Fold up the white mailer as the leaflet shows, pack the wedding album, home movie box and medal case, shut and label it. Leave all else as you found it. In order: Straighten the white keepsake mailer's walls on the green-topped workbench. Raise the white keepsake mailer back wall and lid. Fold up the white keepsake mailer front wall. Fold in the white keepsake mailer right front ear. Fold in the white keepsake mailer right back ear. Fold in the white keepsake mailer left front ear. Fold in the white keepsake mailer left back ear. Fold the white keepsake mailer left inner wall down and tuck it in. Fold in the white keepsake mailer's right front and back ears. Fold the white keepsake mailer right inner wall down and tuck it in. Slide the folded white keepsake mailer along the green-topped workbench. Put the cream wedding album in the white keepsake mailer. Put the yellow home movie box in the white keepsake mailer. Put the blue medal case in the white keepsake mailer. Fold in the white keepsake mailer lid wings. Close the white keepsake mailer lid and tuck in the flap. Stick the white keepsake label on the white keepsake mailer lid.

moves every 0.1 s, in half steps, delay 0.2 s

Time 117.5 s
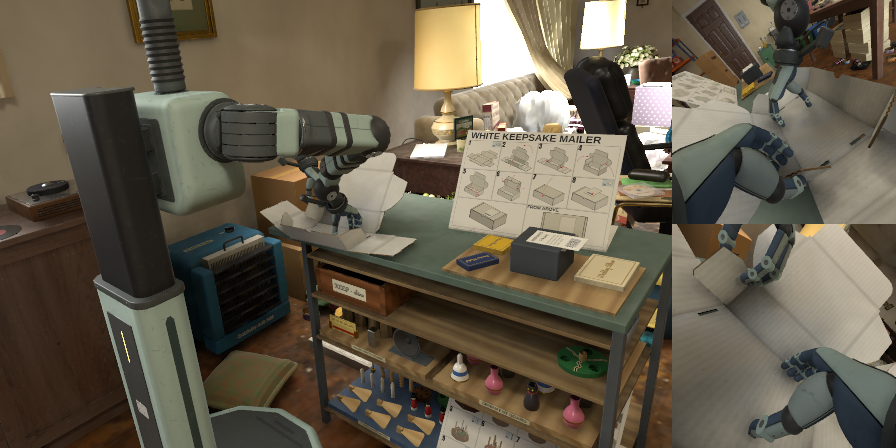C520 R493634601492599511562496578072t513497604i518582605m503581605r489582602e513551526 L473620633484596478419500559024t513481604i518443605m503444605r489444602e421551608

Rm501512501 L509502498497500503500t500496500i500504500m500505500r500505500
L507502499494500503500t500496500i500504500m500505500r500505500
L507502499494500503500t500495500i500504500m500505500r500505500
L506502497t500495500i500504500m500505500r500505500
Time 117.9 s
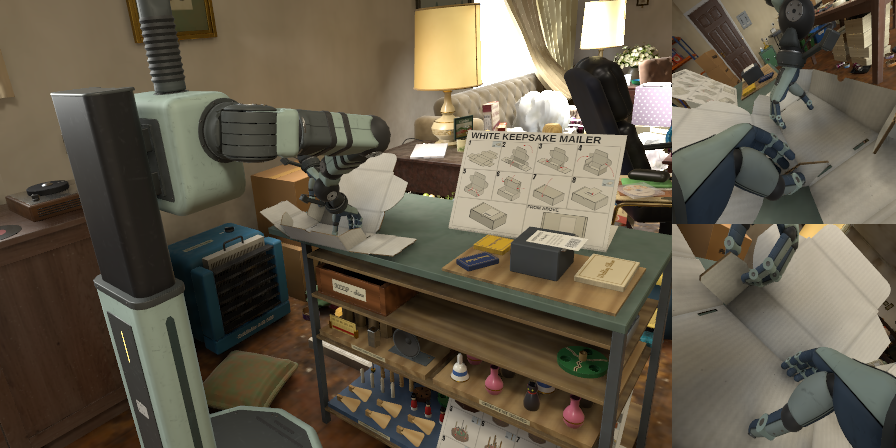C520 R493634601492599511563497578071t513497605i518582605m503581605r489582602e513551526 L475620632482595475419500559015t513477604i518448605m503450605r489450602e423554606

Rm500513500 L504502499499500501500t500501500i500504500m500505500r500505500
Rt500505500 Li500504500
Lt500502500i500505500
Rm500513500 Lt500495499i500501499m500501499
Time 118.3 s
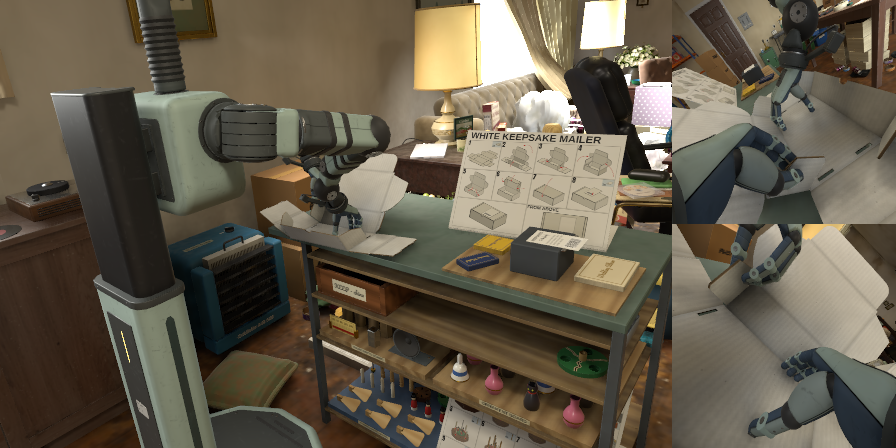C520 R493634601491599511563497578071t513497605i518582605m504581605r489582602e513551526 L476620631480594473419500559006t513473605i518453605m503457606r489456602e423557605

Lt501486496i499505497m500503498
Rm501514501 Lt502477492i499509495m501506497r500504500
Rt501505501 Lt503474488i499512494m501508495
L501500501t503476489m501509495r501505497
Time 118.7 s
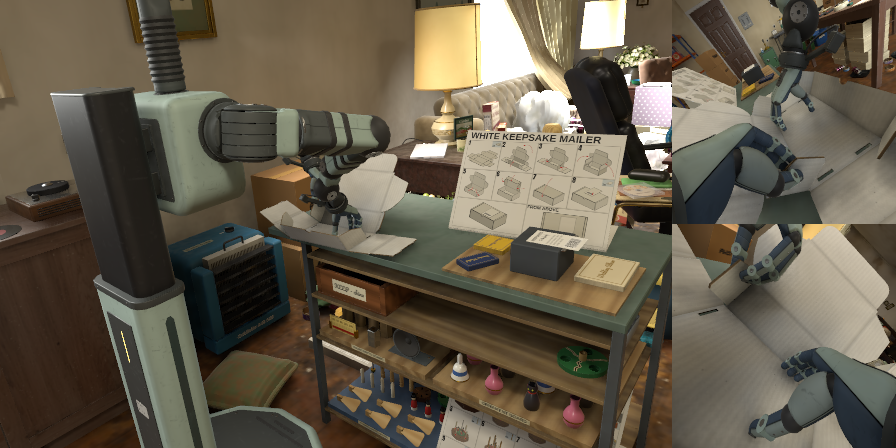C520 R493634601491599511562497578071t512497604i518582605m503581605r489582602e513551526 L475620631480594473419500559001t513471604i518458604m503459605r489458602e423557605

Rm501514500 Lr502507497
L497502500499500501500i501512494m499510495r502506497e488482519
L489504491496500504500r501505498e470454535
L482508483493498504500m499509495e468456536
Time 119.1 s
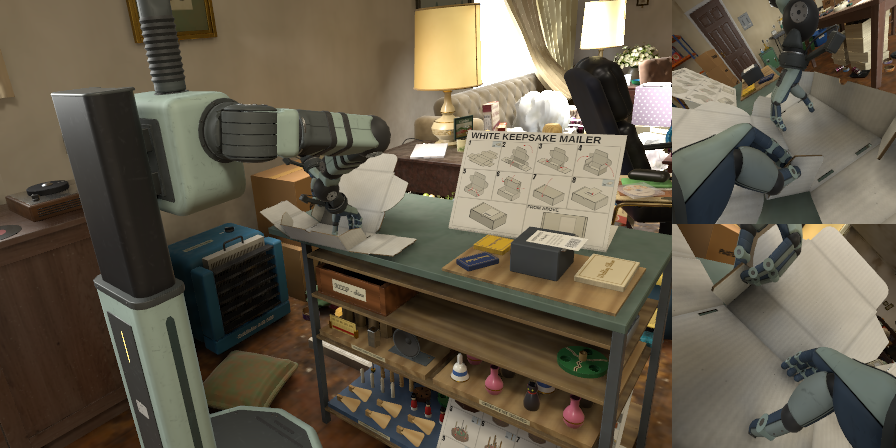C520 R493634601492599511562496578071t513497604i518582605m503581605r489582602e513551526 L476620631480594473419500559000t513469603i515459603m505459605r489460602e423557605

L480514478493498504500
Rm500515500 L480518478494500505500
L481524479493500507500
Rt501504501 L484526485496498504500
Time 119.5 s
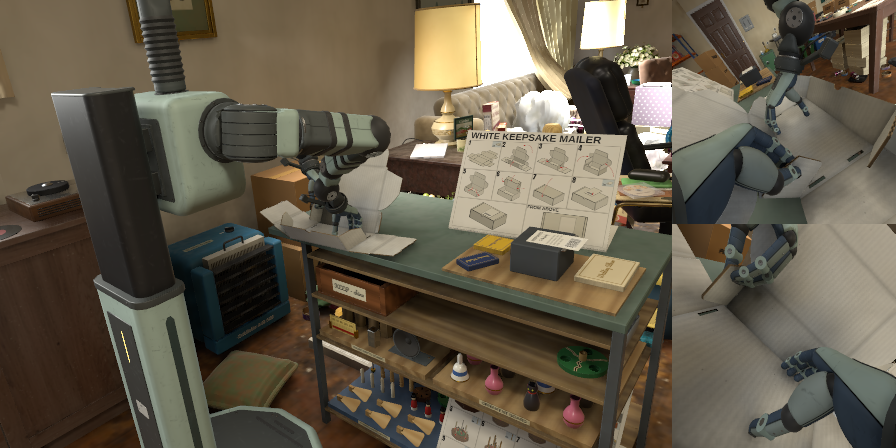C520 R493634601492599511562497578071t513498605i518582605m504581605r489582602e513551526 L473621628478593470419500559000t513469604i517459603m504460604r489461602e417549612

L486522488509498495500i499511495m501507497r502504498
Rm500515499 L489516494521500487500
L492510497524500484500
Rt501503500 L495508497525500483500i496509495m498508495
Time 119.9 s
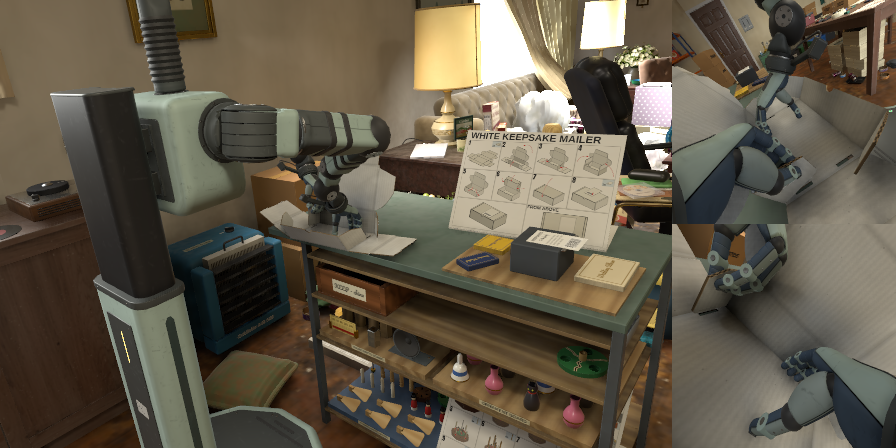C520 R493634601491599511562497578071t513498605i518582605m503582605r489582602e513551526 L471623624478592469419500559000t513469604i517459603m504460604r489461602e413545615

Rt501503500 L495506497527500482500
Rm500512499 L496506498527500482500
Rt501502500m500511500 L496506501528498480500i499511494m502507496
L497506503525498483500
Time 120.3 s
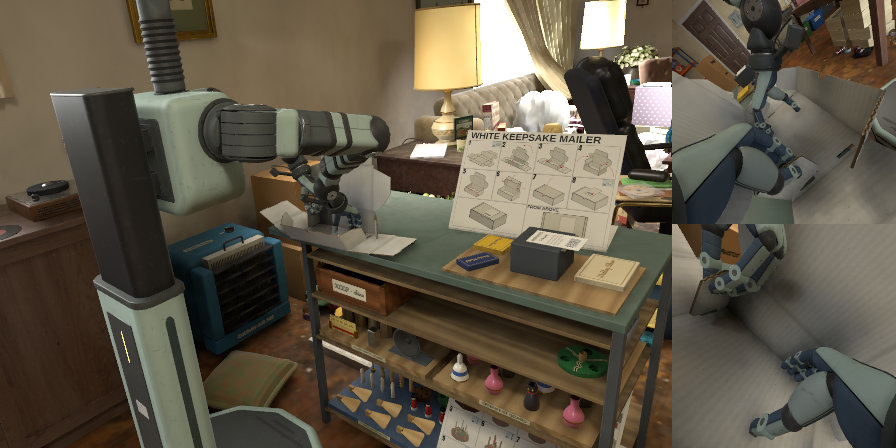C520 R493634601491599511562497578072t512498605i518582605m503584605r489582602e513551526 L470624623492599490420500559000t513469604i517459604m503460604r490460603e405534620

Rm500510500 L497506503515500489500
Li497509495m498510494
Rt502501501m500509500
hold
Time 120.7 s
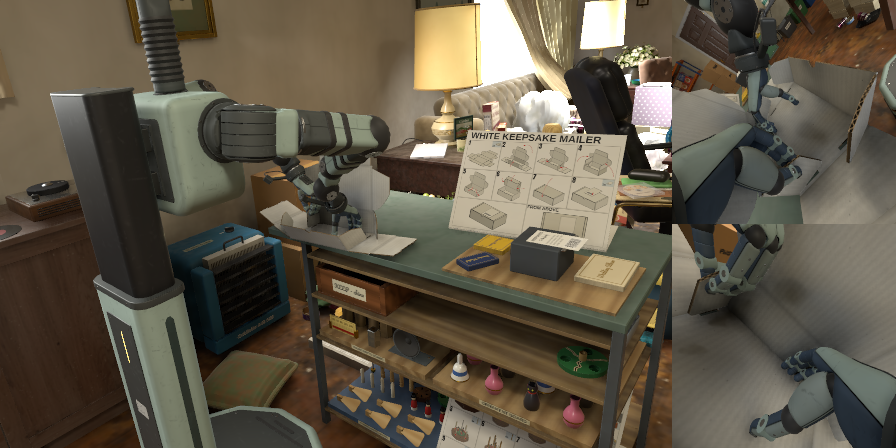C520 R493634601491599511562497578072t512498604i518582605m503584605r489582602e513551526 L469624623504600506419500559000t514469604i520460603m507459605r490460603e399529621

Rm500509500
R500530494t502500500i500501500m500510500r500501500
R499500487t502496500i500504500m500514499r500505500
R500460479t502491498i500508499m500518498r500508500
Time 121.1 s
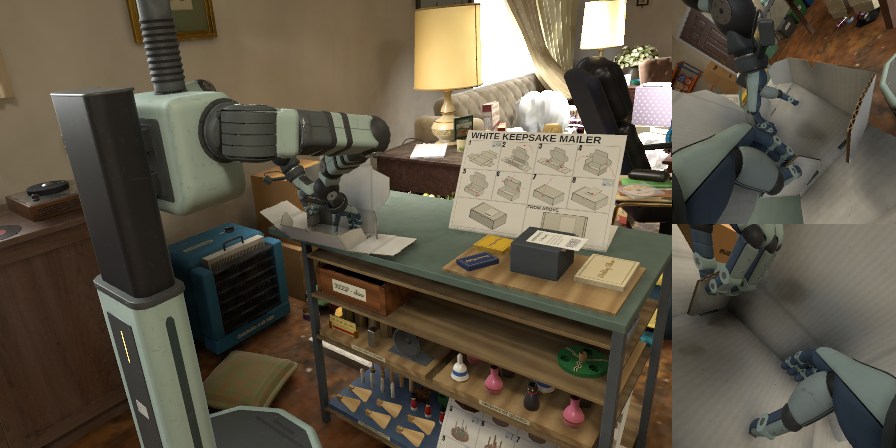C520 R493634601491599511562497578072t512498605i518582605m503583605r489582602e513551526 L469624623504600506420500559000t514469604i519459603m506459605r490460603e399529621

R509422474501500510500t500488496i500509497m499515495r500510498
R513404461509500516500t499488495i500510495m500503496r500510496e550450436
R522422453516500521500t499489494i500511494m500503496r500510494e555470411
R534444454518500527500t497490494i500510493m500501495r500509494e553488394
